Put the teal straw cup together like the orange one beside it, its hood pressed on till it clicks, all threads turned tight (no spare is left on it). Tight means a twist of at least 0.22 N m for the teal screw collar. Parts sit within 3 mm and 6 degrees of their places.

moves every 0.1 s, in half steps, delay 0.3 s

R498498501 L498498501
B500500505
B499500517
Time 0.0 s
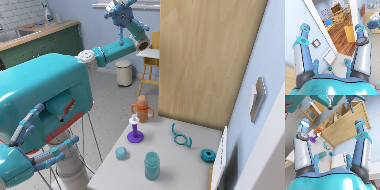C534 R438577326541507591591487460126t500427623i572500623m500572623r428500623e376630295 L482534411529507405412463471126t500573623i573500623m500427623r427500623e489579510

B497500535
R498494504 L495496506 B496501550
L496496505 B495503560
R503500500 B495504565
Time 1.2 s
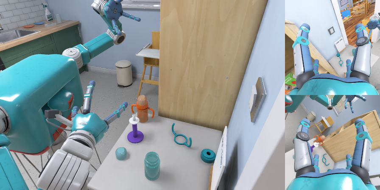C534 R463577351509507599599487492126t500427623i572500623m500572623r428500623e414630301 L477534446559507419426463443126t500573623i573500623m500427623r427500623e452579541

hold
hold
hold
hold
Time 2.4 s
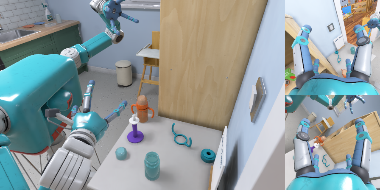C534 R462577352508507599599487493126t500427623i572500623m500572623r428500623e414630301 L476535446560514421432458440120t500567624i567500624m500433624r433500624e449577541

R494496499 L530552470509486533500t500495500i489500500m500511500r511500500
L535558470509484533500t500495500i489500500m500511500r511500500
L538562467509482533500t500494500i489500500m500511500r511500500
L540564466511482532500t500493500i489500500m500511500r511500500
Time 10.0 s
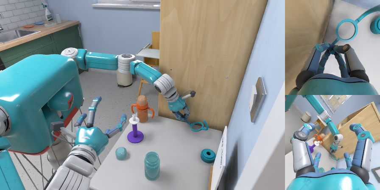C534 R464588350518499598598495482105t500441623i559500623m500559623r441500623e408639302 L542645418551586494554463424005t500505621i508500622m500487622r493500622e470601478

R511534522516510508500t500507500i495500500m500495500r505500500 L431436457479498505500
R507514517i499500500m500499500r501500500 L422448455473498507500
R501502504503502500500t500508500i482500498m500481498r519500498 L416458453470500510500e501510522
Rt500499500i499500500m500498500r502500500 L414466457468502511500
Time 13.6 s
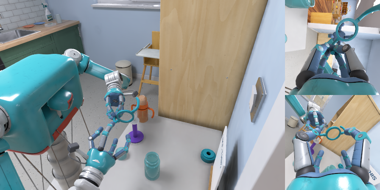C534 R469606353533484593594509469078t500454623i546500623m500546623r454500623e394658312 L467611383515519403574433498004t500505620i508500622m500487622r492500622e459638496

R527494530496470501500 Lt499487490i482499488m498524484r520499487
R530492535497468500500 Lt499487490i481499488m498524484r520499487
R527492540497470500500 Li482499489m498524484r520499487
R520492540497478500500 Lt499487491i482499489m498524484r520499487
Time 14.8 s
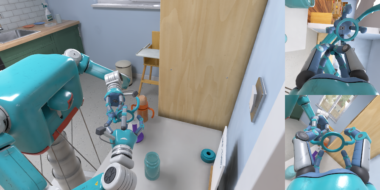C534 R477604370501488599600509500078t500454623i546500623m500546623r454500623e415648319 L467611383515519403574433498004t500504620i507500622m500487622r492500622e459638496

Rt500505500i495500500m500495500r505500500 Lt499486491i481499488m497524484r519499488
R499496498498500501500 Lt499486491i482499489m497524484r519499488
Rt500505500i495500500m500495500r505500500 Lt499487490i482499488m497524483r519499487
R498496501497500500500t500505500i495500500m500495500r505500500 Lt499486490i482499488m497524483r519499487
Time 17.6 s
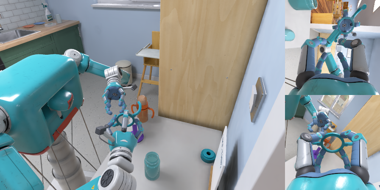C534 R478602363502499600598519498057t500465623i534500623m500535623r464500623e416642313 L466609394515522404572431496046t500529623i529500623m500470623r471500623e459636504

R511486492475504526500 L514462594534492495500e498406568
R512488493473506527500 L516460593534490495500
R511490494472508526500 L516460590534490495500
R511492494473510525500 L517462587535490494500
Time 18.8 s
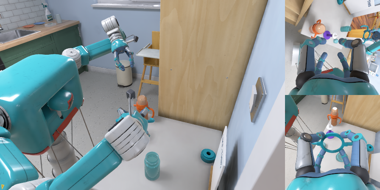C534 R486598358501558582568559457057t500465623i534500623m500535623r464500623e426609304 L475589448536575444569439462046t500529623i530500623m500470623r471500623e454589538

R513504501473520517500m499483495e508456507
R513506498473520517500m499483495e506456508
R513506498472522516500m499483495e511462514
R513510501473522515500m499483495e511462514
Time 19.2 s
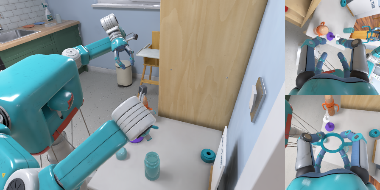C534 R489600357501573568552558437057t500465623i534500623m500535623r464500623e429600307 L475589450537577448569440461046t500529623i530500623m500470623r471500623e454586538

R513512501473522515500m499483495e508462514
R510512500474524512500m499483496
R511516502473524510500m498483496
R512518503473524510500m498483495
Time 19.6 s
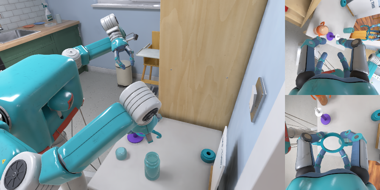C534 R493603356501586551533548419057t500465623i534500623m500535623r464500623e431591309 L475589450537577448569440461046t500529623i530500623m500470623r471500623e454587538

R511520502473526510500m498483495e507470520
R510526500473526507500m498483495
R510528500472526506500m498483495
R510536503474526505500m498483495
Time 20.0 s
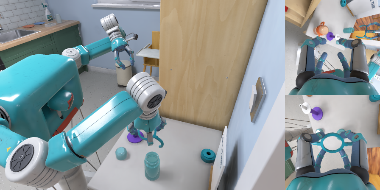C534 R496607356500595532513532406057t500465623i534500623m500535623r464500623e433585314 L475589449537577448569440461046t500529623i530500623m500470623r471500623e454586538

R510540503475526503500m498483495
R504542502477522502500m498483495
R501538502481518501500m498483495
R500528503487512499500m498483495
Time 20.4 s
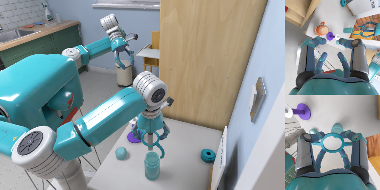C534 R498615355500599512492512401056t500465623i534500623m500535623r464500623e435582318 L475589450537577448569440461046t500529623i530500623m500470623r471500623e454586538

R500512500m498483495
R497500500m498483495
Rm498483495
Rm498483496 L498498501
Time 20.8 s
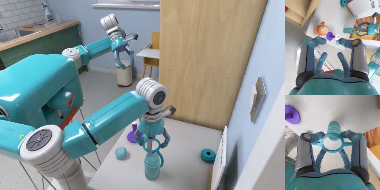C534 R499623355500600500480500402056t500465623i534500623m500535623r464500623e437584321 L475589450537577448569440461046t500529623i530500623m500470623r471500623e454586538

Rm498483496
Rm498483495
Rm498483495 L498498501
Rm498483495
Rm498483495
Rm498483495
Rm498483495
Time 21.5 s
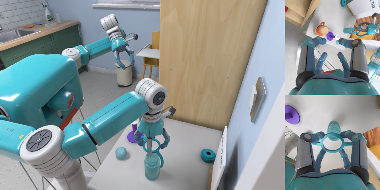C534 R499623355500600500481500402056t500465623i534500623m500535623r464500623e437584321 L476589450537577448569440461046t500529623i530500623m500470623r471500623e454587538

R497500500m498483495
R499516496m498483495
R498536491m498483495
R498546491m498483495
R498546494m498483495
R499536498m497483495
R497526500m497483495
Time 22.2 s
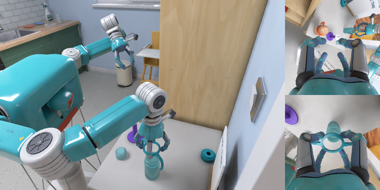C534 R499627354500600500481500402056t500465623i534500623m500535623r464500623e437586320 L476589450537577448569440461046t500529623i530500623m500470623r471500623e454587538

R498520501m497483495
R498518501m497483495
R498518501m497483495
R497518500m497483495
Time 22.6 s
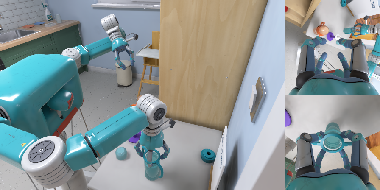C534 R499636354500600500481500402056t500465623i534500623m500535623r464500623e436591318 L476589450537577448569440461046t500529623i530500623m500470623r471500623e454587538

R497510500m497483495
Rm497483495
Rm497483495
Rm497483495
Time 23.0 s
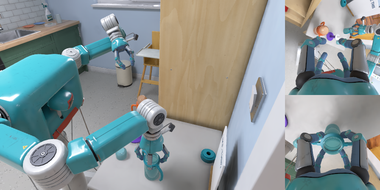C534 R499641354500600500481500402056t500465623i534500623m500535623r464500623e436594318 L476589450537577448569440461046t500529623i530500623m500470623r471500623e454587538

Rt500509498i488500497m498487497r513500497
R500498500500502500500t500503499i496500499m499496499r505500499
Rt500499500i501500500m500501500r499500500
R498498501500502500500t500498500i502500500m500502500r498500500
R498494501500502500500t500497500i503500500m500503500r497500500
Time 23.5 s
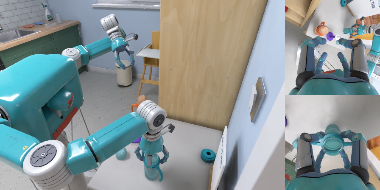C534 R499641353500600500481500402057t500465623i535500623m500535623r464500623e436594318 L475589450537577448569440461046t500529623i530500623m500470623r471500623e454587538

R497472500t500496500i504500500m500504500r496500500
R497446502502502499500
R491424514504504495500t500497500i503500500
R484414532503506490500
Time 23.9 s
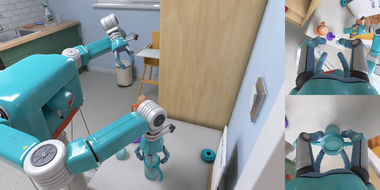C534 R499641354499600500479500402062t500462623i537500623m500538623r462500623e436594318 L476589450537577448569440461046t500529623i530500623m500470623r471500623e454587538

R471424556505506486500
R463442574507508485500
R458456585508508484500
R456468592508508484500
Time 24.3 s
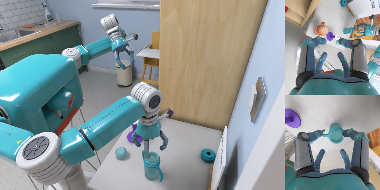C534 R497625359505600502476503403068t500459623i540500623m500541623r459500623e436587318 L476589450537577448569440461046t500529623i530500623m500470623r471500623e454587538

R456478595509508486500
R456484595509508486500
R457494594510508483500
R461502588511510484500
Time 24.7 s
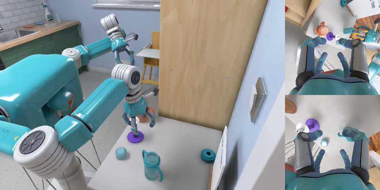C534 R489616378517598507471512405068t500459623i541500623m500541623r459500623e436583319 L476589450537577448569440461046t500529623i530500623m500470623r471500623e454587538

R471512569511508487500
R482518546507506490500
R491512522
R496502505
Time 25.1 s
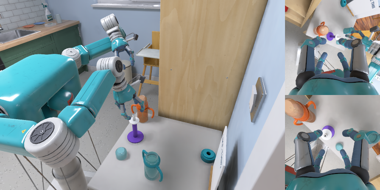C534 R481616398529595513467523408068t500459623i541500623m500541623r459500623e439582325 L475589450537577448569440461046t500529623i530500623m500470623r471500623e454587538

R499498498502500499500
R499498498
hold
R498500501t500504500i496500500m500496500r504500500
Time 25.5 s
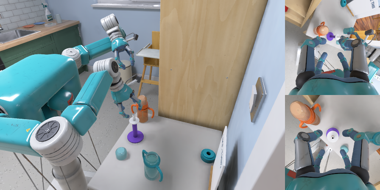C534 R479618402533593514466526410068t500459623i541500623m500541623r459500623e440583328 L476589450537577448569440461046t500529623i530500623m500470623r471500623e454587538

R502520503t500505500i495500500m500495500r505500500
R507542502
R507544502t500505500i495500500m500495500r505500500
R505536504t500505500i496500500m500495500r505500500
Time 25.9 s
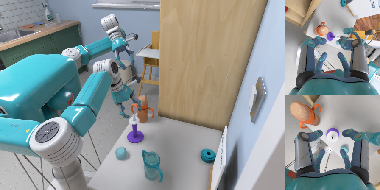C534 R479619402533593515466526410066t500461623i539500623m500540623r460500623e440584327 L475589450537577448569440461046t500529623i530500623m500470623r471500623e454587538

R502526503t500505500i496500500m500495500r505500500
R501520502t500505500i496500500m500495500r505500500
Rt500505500i496500500m500495500r505500500
R498500501t500505500i496500500m500495500r505500500
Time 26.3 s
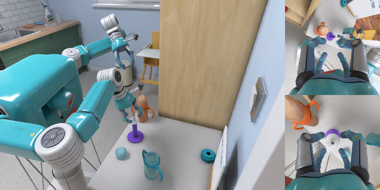C534 R481629402533593515466526410054t500467623i534500623m500534623r466500623e440589327 L476589450537577448569440461046t500529623i530500623m500470623r471500623e454587538

Rt500505500i496500500m500495500r505500500
Rt500505500i496500500m500495500r505500500
Rt500505500i496500500m500495500r505500500
Rt500504500i496500500m500495500r505500500
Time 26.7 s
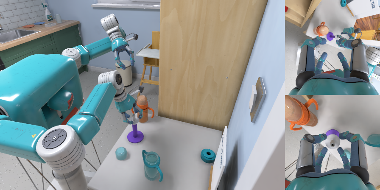C534 R481631403533593515466526410042t500473623i530500623m500528623r471500623e440590327 L476589450537577448569440461046t500529623i530500623m500470623r471500623e454587538

Rt500504500i496500500m500495500r505500500
Rt500504500i496500500m500495500r505500500
Rt500504500i496500500m500495500r505500500
Rt500504500i496500500m500495500r505500500
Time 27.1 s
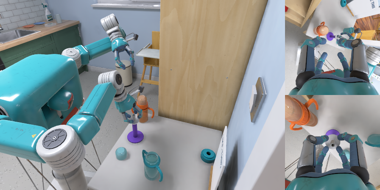C534 R481631403533593515466526410031t500478623i525500623m500523623r477500623e440590328 L476589450537577448569440461046t500529623i530500623m500470623r471500623e454587538

Rt500505500i496500500m500495500r505500500
Ri496500500m500495500r505500500
Rt500505500i496500500m500495500r505500500
Rt500505500i496500500m500495500r505500500
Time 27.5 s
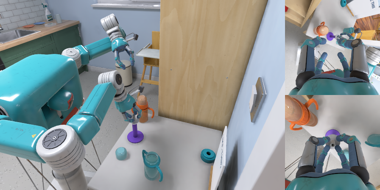C534 R481631403533593515466526410021t500483623i521500623m500518623r482500623e440590327 L476589450537577448569440461046t500529623i530500623m500470623r471500623e454587538

Ri496500500m500495500r505500500
Rt500499500i496500500m500499500r506500500
Rt500499499i496500500r501500499
Ri495500500r500500499
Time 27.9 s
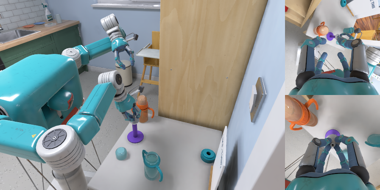C534 R481631403533593515466526410012t500488623i517500623m500513624r487500624e440590327 L476589450537577448569440461046t500529623i530500623m500470623r471500623e454587538

Rt500503499i498500499m500495498r505500498
Rt500506497i493500496m500490495r510500495
Rt500508497i492500495m500488494r513500494
Ri491500495r511500495
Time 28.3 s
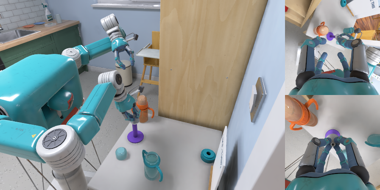C534 R481631403533593515466526410013t500487623i514500624m500513624r488500623e440590327 L476589450537577448569440461046t500529623i530500623m500470623r471500623e454587538

Rm500490495
hold
R500496500498500501500
R500494500496500508500
R498486501493500515500
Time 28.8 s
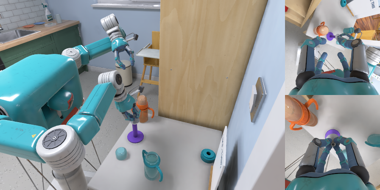C534 R481631403533593515466526410009t500489623i513500623m500511623r491500623e440590327 L476589450537577448569440461046t500529623i530500623m500470623r471500623e454587538

R498464501494500512500
R498442501
R498420501
R499404498
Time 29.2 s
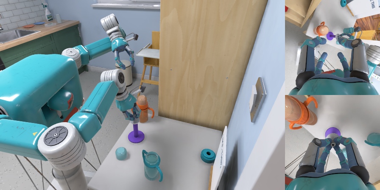C534 R481630403527595512464522409009t500489623i513500623m500511623r491500623e441589330 L476589450537577448569440461046t500529623i530500623m500470623r471500623e454587538

R502400489500506500500
R507408472500512500500i492500496m501490495r510500494
R519432444500516500500m501490495
R527456418500520500500m502490495
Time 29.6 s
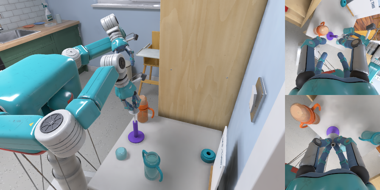C534 R482614403525596511464520409009t500489623i513500622m500511623r491500623e441580333 L476589450537577448569440461046t500529623i530500623m500470623r471500623e454587538

R532474405500520500500m502490495
R533484404500520500500m502490496
R533490404497520500500m502490496
R533496404499522498500m502490495
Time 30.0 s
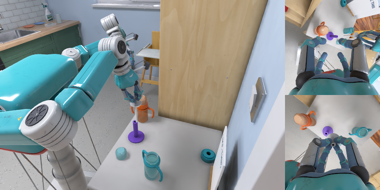C534 R485599391526596508454520414008t500489623i513500623m500511623r491500623e437572328 L475589450537577448569440461046t500529623i530500623m500470623r471500623e454587538

R533504406500522500500m502490495
R532510412500520500500m502490495
R523516433499518498500m502490495
R514520458499514498500m502490495r510500495
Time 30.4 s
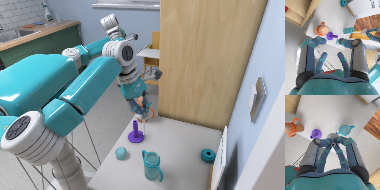C534 R493597369527596504441520422008t500489623i513500623m500511624r491500623e433572318 L476589450537577448569440461046t500529623i530500623m500470623r471500623e454587538

R505512479499508498500m502490495
Rm503490495
R498498501m503490495
Rm503490495
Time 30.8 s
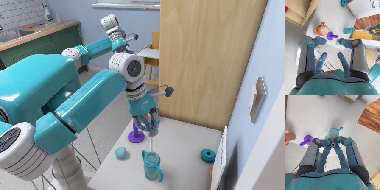C534 R498601354528596500431520430008t500489623i513500623m500511623r491500623e430575313 L476589450537577448569440461046t500529623i530500623m500470623r471500623e454587538

R498502501m503490495
R495522504t501507496m503490495
R494548505t501507496m503490495
R495576504t501507496m503490495
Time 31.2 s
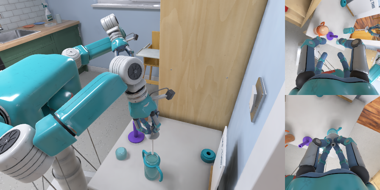C534 R499602353528596499430520431008t500489623i513500623m500511623r491500623e430575312 L476589450537577448569440461046t500529623i530500623m500470623r471500623e454587538

R498590501t501507497m503490495
R498582501t501507497m503490495
R498562501503500500500t501507497m503490495
R496540501t501507496m503490495
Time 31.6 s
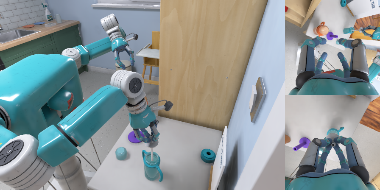C534 R498615354528596499430520431008t500489623i513500623m500511624r491500623e430580310 L475589450537577448569440461046t500529623i530500623m500470623r471500623e454587538

R497524500500500500500t501507496m503490495
R498516501t501507496m503490495
R498514501m503490495
R498508501t501507497m504490495
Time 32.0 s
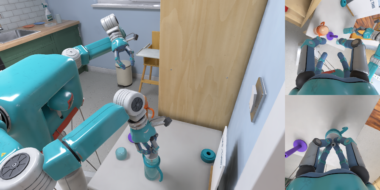C534 R498628354528596500430520431008t500489623i513500623m500511624r491500623e430588308 L476589450537577448569440461046t500529623i530500623m500470623r471500623e454587538

Rt501507497m504490495r509500495
Rt501507496i490500496m504489494r511500494
Rt501509495i489500495m504487493r512500493
R497500500t501507496i491500496m503490495r510500495
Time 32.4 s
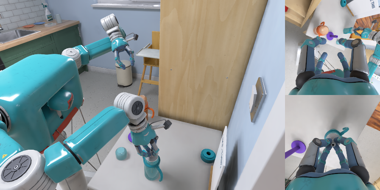C534 R498630354528596500430520431008t500489623i513500623m500511623r491500623e430590307 L475589450537577448569440461046t500529623i530500623m500470623r471500623e454587538

Rt500502499i497500499m501497499r503500499
R497500500500502500500t500499500i501500500m500501500r499500500
Rt500498500i502500500m500502500r498500500
R498496501501502502500t500497500i503500500m500503500r496500500
R498474501t500496500i504500500m500505500r495500500
R497446500t500488500i512500500m500513500r486500500
R495420496499500498500t500488500i513500500m500513500r485500500
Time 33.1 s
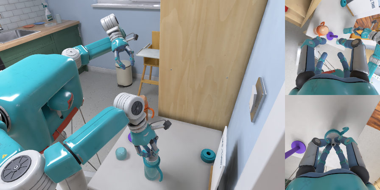C534 R498631354528596499429520432012t500487623i516500623m500512624r490500623e429590307 L476589450537577448569440461046t500529623i530500623m500470623r471500623e454587538

R490406493i508500500r488500500
R479404481i503500500
R465408466497500500500t500498500
R452424451
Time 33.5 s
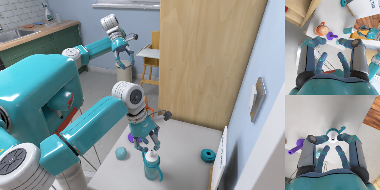C534 R497618354528596499429520432034t500476623i526500623m500523623r478500623e430585308 L476589450537577448569440461046t500529623i530500623m500470623r471500623e454587538

R443436443496500498500
R439454438494500499500
R438466436496498501500
R448480449496498501500e447482462
